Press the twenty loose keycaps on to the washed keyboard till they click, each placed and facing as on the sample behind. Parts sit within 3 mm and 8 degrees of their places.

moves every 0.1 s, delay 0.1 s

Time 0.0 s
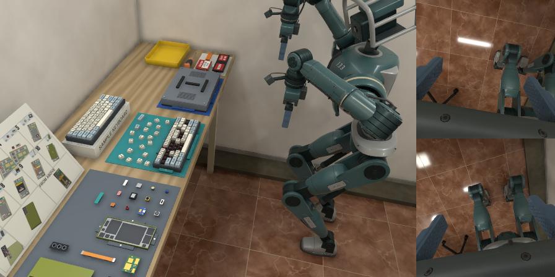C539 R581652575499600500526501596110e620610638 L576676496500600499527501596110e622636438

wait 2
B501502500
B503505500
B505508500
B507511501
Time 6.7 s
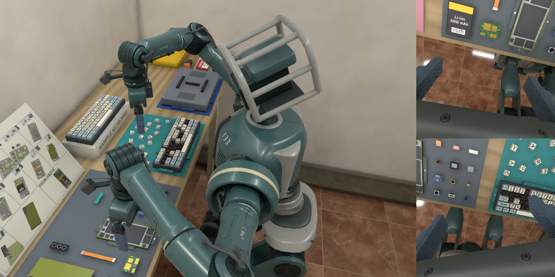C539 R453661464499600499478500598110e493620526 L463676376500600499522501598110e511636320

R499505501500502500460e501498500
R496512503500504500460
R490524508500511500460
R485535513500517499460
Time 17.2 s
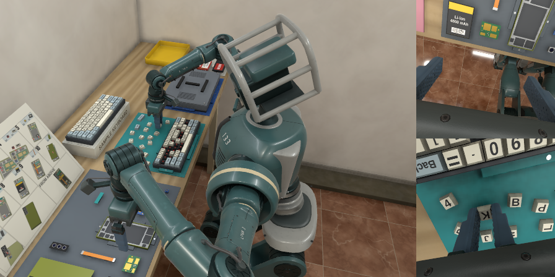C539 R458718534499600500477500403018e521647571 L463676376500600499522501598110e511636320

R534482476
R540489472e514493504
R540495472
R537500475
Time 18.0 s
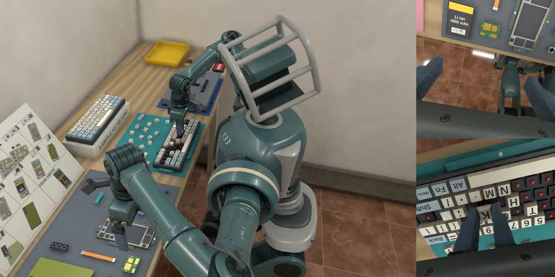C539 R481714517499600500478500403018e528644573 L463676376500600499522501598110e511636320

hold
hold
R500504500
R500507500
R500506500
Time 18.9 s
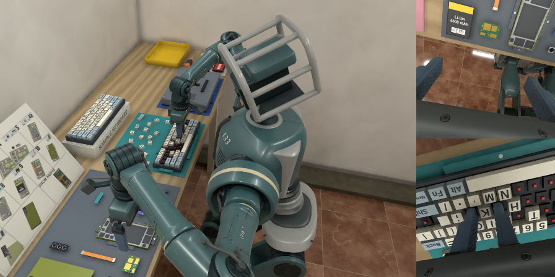C539 R480716517500600500478500403023e528645573 L463676376500600499522501598110e511636320

hold
R500497500
R500493500500500500477
R500494500
hold
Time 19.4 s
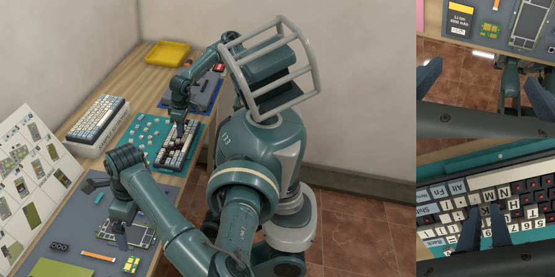C539 R481714517500600500478500403005e528645573 L463676376500600499522501598110e511636320

hold
R500501500
R500504500
R500508500
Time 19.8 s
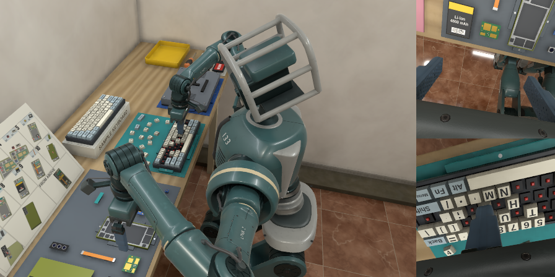C539 R480715517499600500477499403000e528645573 L463676376500600499522501598110e511636320

R500511500
R500512500
R501513500
hold
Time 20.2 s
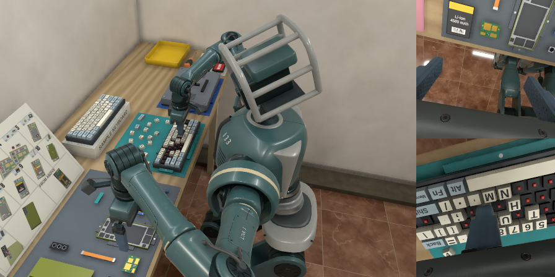C539 R480716517499600500477500403000e528645574 L463676375500600499522501598110e511636320

hold
R500503500e500496499
R500496500500500499524e501495499
R498492503500499500500e503497500
R495491509500498500500
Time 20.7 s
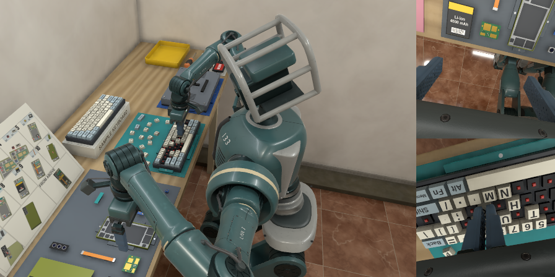C539 R480714518500600500478500402013e528644573 L463676375500600499522501598110e511636320

R486495522500495500500
R478498534500492500500
R473499543500490500500
R472501546500489500500
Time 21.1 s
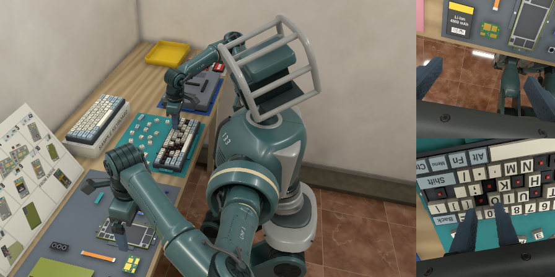C539 R473713531500600500488500401024e532647575 L463676376500600499522501598110e511636320

R475506541500490500500
R481511531500492500500
R489512518500495501500
R495511508
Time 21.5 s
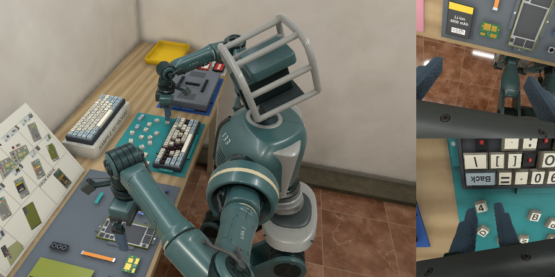C539 R465716544500600499500499400024e532650576 L463676376500600499522501598110e511636320

hold
R499502499501500500500
R500500499
hold
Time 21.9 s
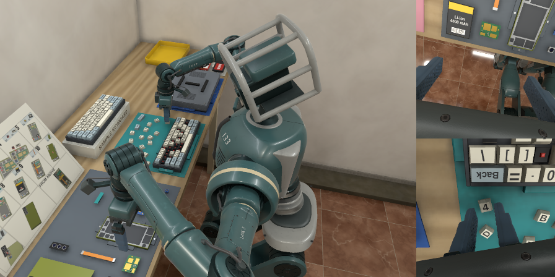C539 R464718545499600500500500400024e532650576 L463676376500600499522501598110e511636320

R500502500
R500508500e498499499
R500515500e497500499
R500514500
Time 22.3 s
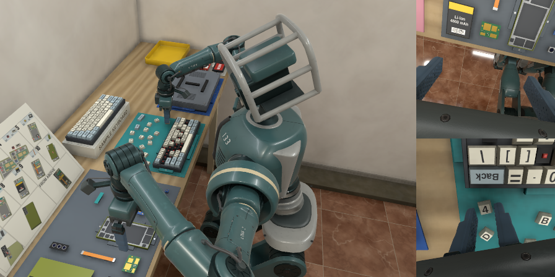C539 R465721545499600500500500400024e531650576 L463676376500600499522501598110e511636320

R500509500
R500504500
R500502500500500500491
hold
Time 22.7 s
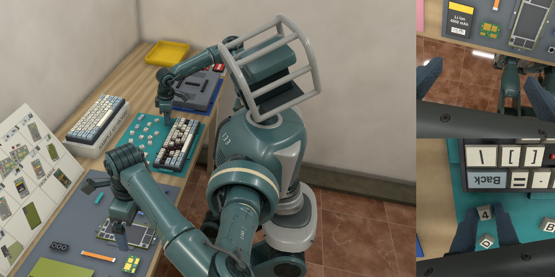C539 R464723545499600500500500400024e531651576 L463676375500600499522501598110e511636320

hold
hold
R501500501
R501493500500499500496
R500485498500495500500
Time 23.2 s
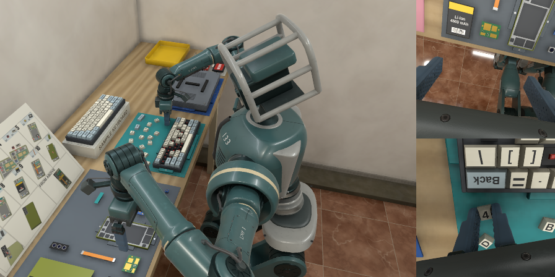C539 R465723545499600500500500400018e531651576 L463676376500600499522501598110e511636320

R500479491500484500500
R501478484500472500500
R502482477500460500500
R502489473500453500500e489492494
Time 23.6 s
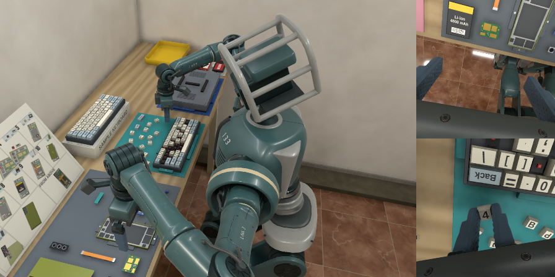C539 R465715540499600500529500404018e530648575 L463676376500600499522501598110e511636320

R502495471500449499500e486492493
R502498471500448499500e485495493
R502500470499448500500e485497493
R502501471499448500500e484497492
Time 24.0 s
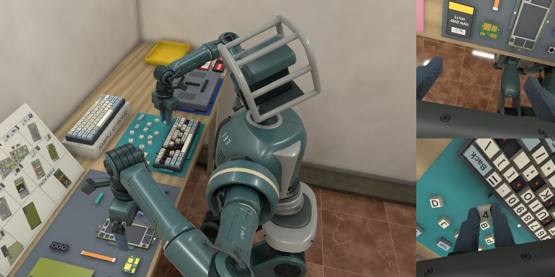C539 R465713528500600501586501448018e524646572 L463676376500600499522501598110e511636321

R502500471500448500500
R502500471500447500500
R501500470499447500500
R502500470499448500500e481497487
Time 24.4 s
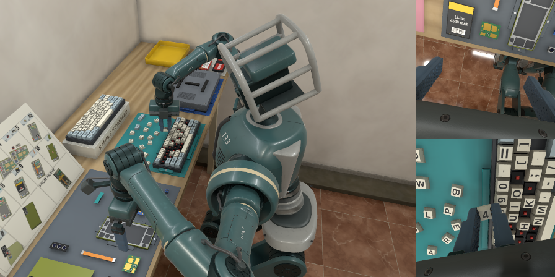C539 R466713516499600500598501522018e516645568 L463676376500600499522501598110e511636320

R502500471500448500500
R502500472500448500500
R502501473500452500500
R501501476500458500500e484499487
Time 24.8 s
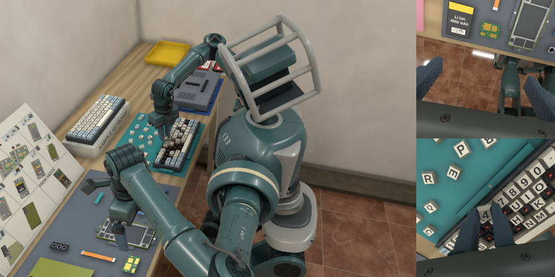C539 R466713503499600500557501582018e508645563 L463676376500600499522501598110e511636320

R501503484500470500500
R501504491500483500500
hold
R500501499
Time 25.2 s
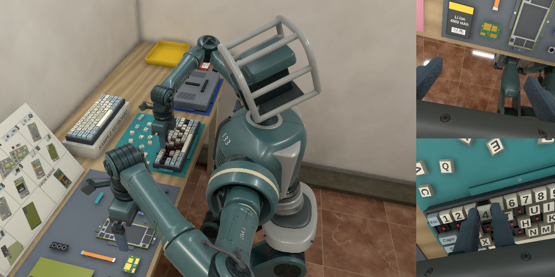C539 R466714497499600500523500597018e504645560 L463676376500600499522501598110e511636321

hold
hold
R500503500
R500505500
R500504500
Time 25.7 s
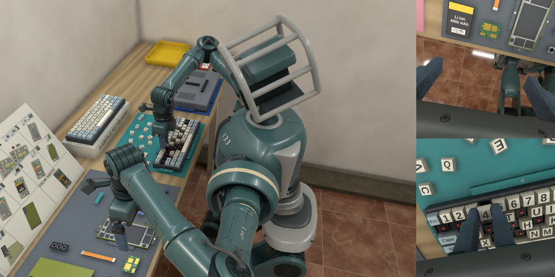C539 R466715497499600500523500597018e504646560 L463676376500600499522501598110e511636321

R500502500500500500510
R500501500500500500505
hold
hold
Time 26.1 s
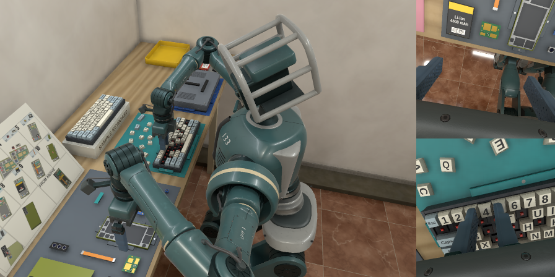C539 R466716497499600500523500597023e504646560 L463676376500600499522501598110e511636321

R500500500
R500498500
R500496500500500500477
hold
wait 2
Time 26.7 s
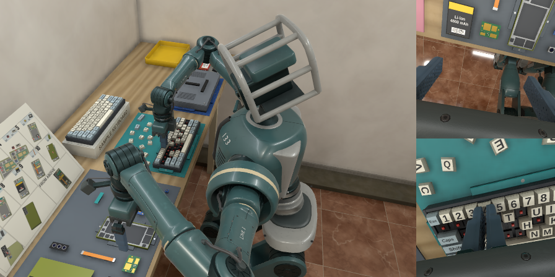C539 R466715497499600500523500597000e504645560 L463676376500600499522501598110e511636321

hold
R500503500
R500507500
R500510500
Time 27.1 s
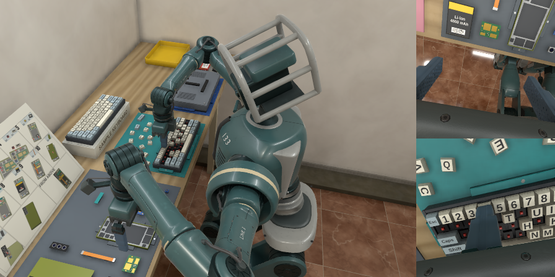C539 R466715497499600500523500597000e504646560 L463676376500600499522501598110e511636321

R500512500
R500513500
hold
hold
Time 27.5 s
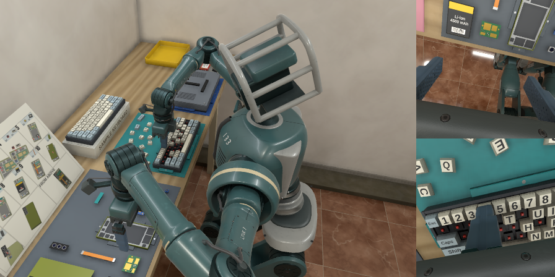C539 R466716497498600500523500597000e504646560 L463676375500600499522501598110e511636320

R500503500
R499496500500500499524
R493492498500502500500
R485492495500506500500
R470501490500512500500e483497483
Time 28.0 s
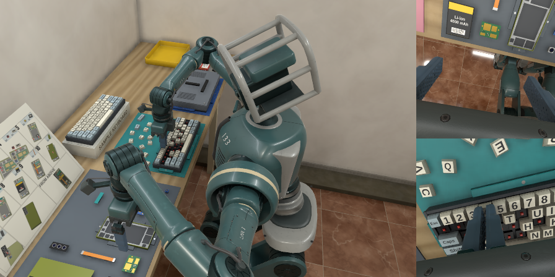C539 R464714497499600500525500597013e502645559 L463676376500600499522501598110e511636321

R459508487500516500500e476501476
R464511488500514500500e479505479
R476511492500509500500e486507486
R489507496500504501500e494504494
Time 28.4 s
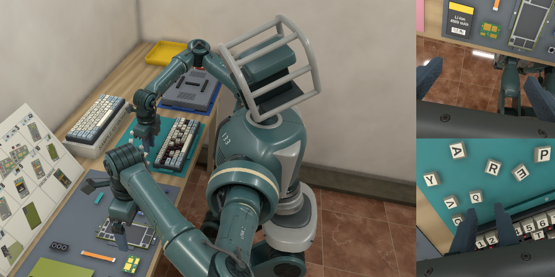C539 R450717492500600500543500590024e494647550 L463676375500600499522501598110e511636320

Re499500499
R500500500
hold
R500502500
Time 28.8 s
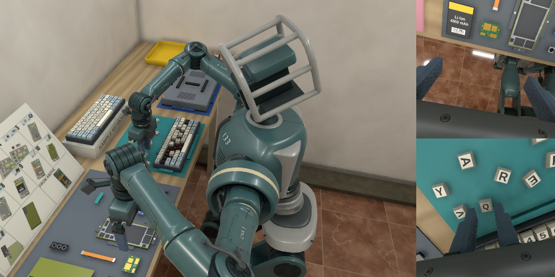C539 R448718492499600500545500589024e493647550 L463676376500600499522501598110e511636320

R500508500
R500515500
R500514500
R500509501
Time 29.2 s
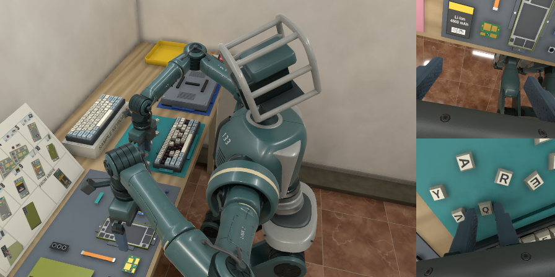C539 R448722492499600500545500589024e493649550 L463676376500600499522501598110e511636320

R500504501
R500502500500501500491
hold
R500501500500500500500
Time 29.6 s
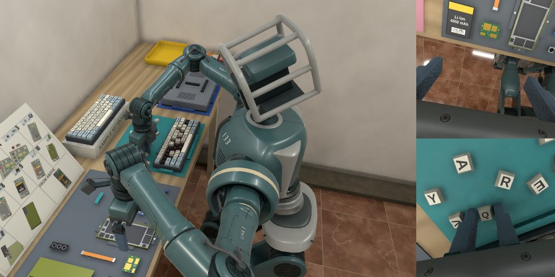C539 R448723492499600500545500589019e492650550 L463676376500600499522501598110e511636320

hold
R500500501
R500493501500500500496
R501485500
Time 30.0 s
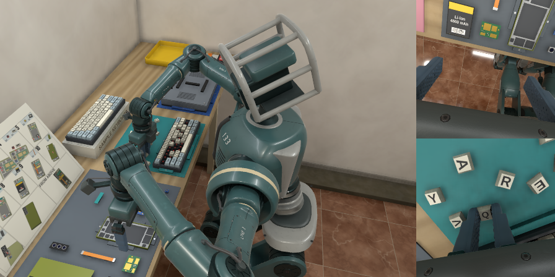C539 R448723492499600500545500589018e493649550 L463676376500600499522501598110e511636320

R507478497500497500500
R517478494500494500500
R534483488500488500500e508486504
R547490484500484500500
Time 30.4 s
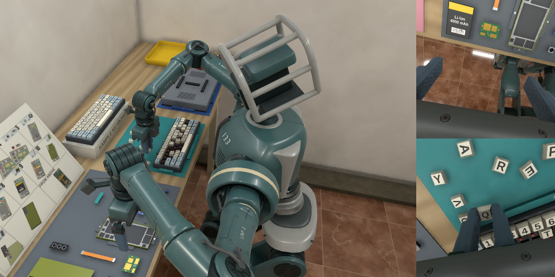C539 R456714489499600500537501593018e495645552 L463676376500600499522501598110e511636320

R542498486500486499500
R527502491500491499500
R512504496
R504502498
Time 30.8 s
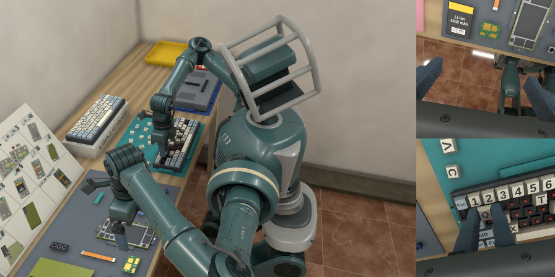C539 R468714485499600500523500597018e497643552 L463676376500600499522501598110e511636320

hold
hold
R499504500500499500500
R500507500
R500506500
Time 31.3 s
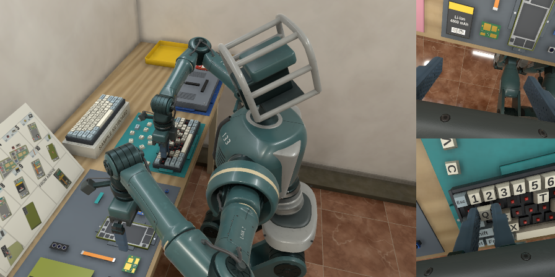C539 R468715484499600500522500597018e496644552 L463676376500600499522501598110e511636320

R500502500500500500510
R500501500500500500505
hold
hold
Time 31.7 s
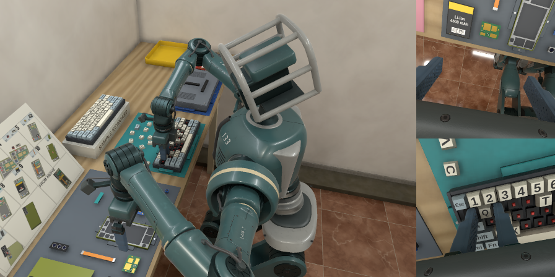C539 R468716485499600500522500597023e496645552 L463676376500600499522501598110e511636320

R500499500
R500495499
R499491499500500500477
R499493500
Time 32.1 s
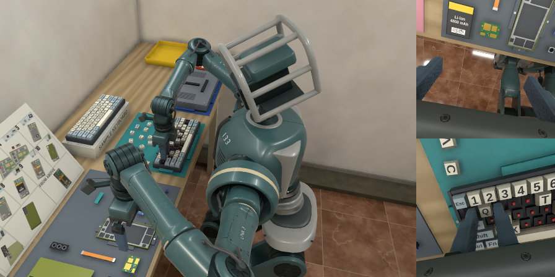C539 R468715484499600500522500597014e496644552 L463676376500600499522501598110e511636320

hold
hold
hold
R501505500
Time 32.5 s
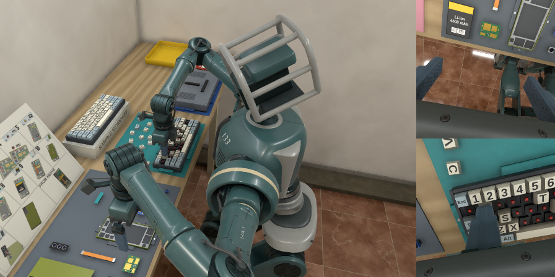C539 R468714484499600500522500597000e496644552 L463676376500600499522501598110e511636320

R501509500
R500512500
R500512500
R500512500
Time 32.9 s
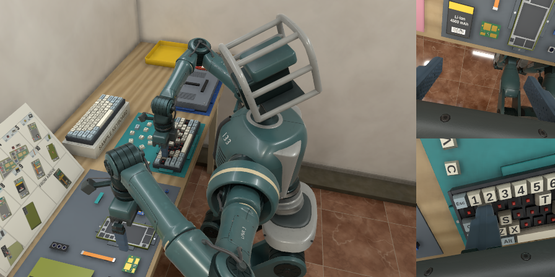C539 R468716484499600500522500597000e496645552 L463676375500600499522501598110e511636320

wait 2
R499512500
R499510500
R499503500
R499496500499500500524e502494499
R495492500499501500500e502493499
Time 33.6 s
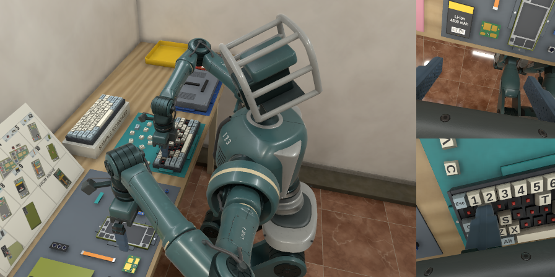C539 R468716484500600500522500598000e496644552 L463676376500600499522501598110e511636320

R490492499500502500500
R477495498500505500500
R463498498500507500500
R453499498500509500500
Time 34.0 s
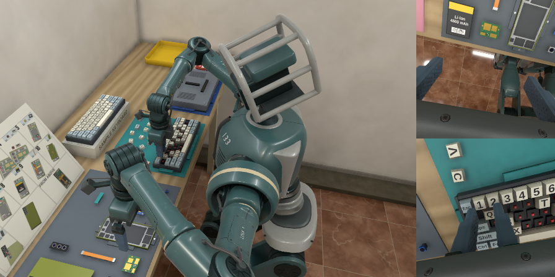C539 R461713484500600500527500596024e494644549 L463676376500600499522501598110e511636321

R449501497500510501500
R450506497500510501500
R456510498500508501500
R469512499500506500500
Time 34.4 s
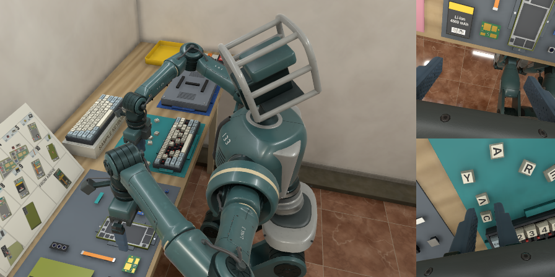C539 R441714484500600500540500592024e487648541 L463676375500600499522501598110e511636320

R483511499e493505489
R493508499500501501500
R498503500
hold
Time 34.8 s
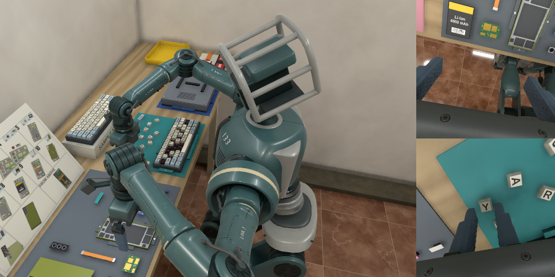C539 R434718484499600500544500590024e485649538 L463676376500600499522501598110e511636320

hold
R500507500
R500515500
R500515501
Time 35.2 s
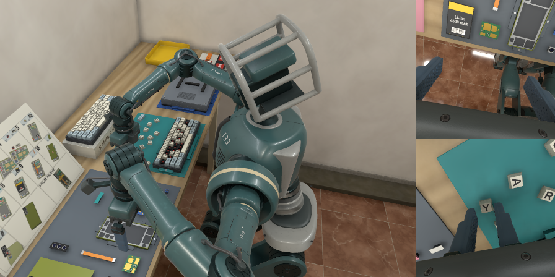C539 R434720484499600500544501590024e484651538 L463676375500600499522501598110e511636320

R500509501
R500504500
R500502500500501500491
hold
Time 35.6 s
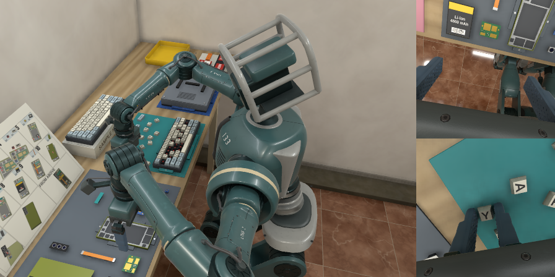C539 R434723484499600500544501590024e484652538 L463676376500600499522501598110e511636320

hold
R500501499
R500500499
R502493500500499500496
R505485503
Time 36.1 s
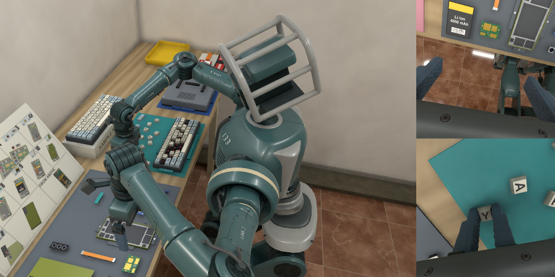C539 R434722484499600500544500590018e484651538 L463676376500600499522501598110e511636320

R515478510500497500500
R526478518500496500500
R538483525500494500500
R545489530500492499500
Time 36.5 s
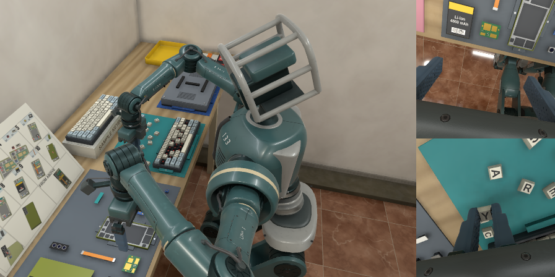C539 R445714490498600500539501592018e492646548 L463676375500600499522501598110e511636320

R549495532500491499500e536494540
R549498532500492499500e539496538
R547501530500492499500
R541502527501493499500
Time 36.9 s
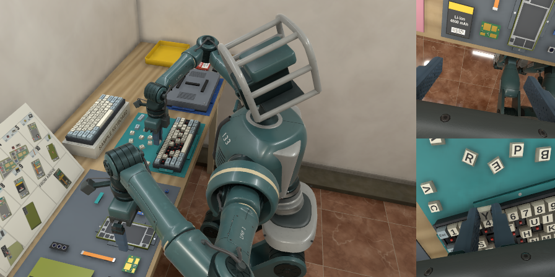C539 R465713503499600499527501596018e508645563 L463676376500600499522501598110e511636320

R528503519501495499500
R516504510
R506504504500499499500
hold
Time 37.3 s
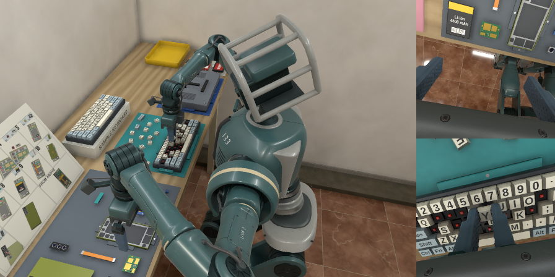C539 R473714508499600500523500597018e516647569 L463676376500600499522501598110e511636320

hold
hold
R500503500
R499505500
R500504500
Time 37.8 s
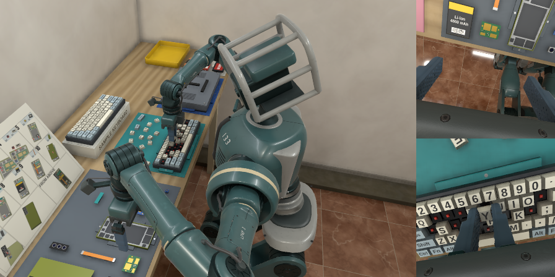C539 R473715508500600500523500597018e515648569 L463676376500600499522501598110e511636320

R500502500500500501510
R500501500500500501505
R500500501500500500500
hold
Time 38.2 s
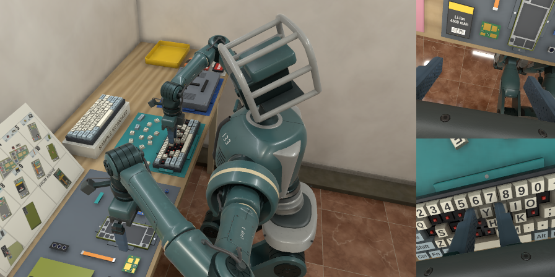C539 R473716508499600500523500597023e516648569 L463676376500600499522501598110e511636320

hold
R500498500
R500496499500500500477
hold
